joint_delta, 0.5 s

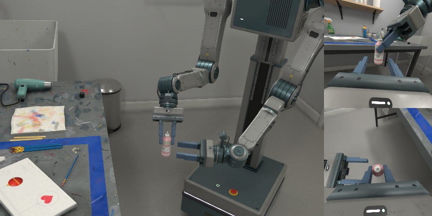R joints 21 -8 82 14 -69 -34, 703 -102 802, 54 35 -77, 55 -84 0, 31. L joints 24 -9 45 94 -58 66, 681 -54 772, 45 -89 0, -89 -45 0, 60. Torso joints 776. Camera 1645 416 1525, -76 -44 -48, -54 84 7

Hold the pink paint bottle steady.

R501502499502500500491 L503495497496504500492
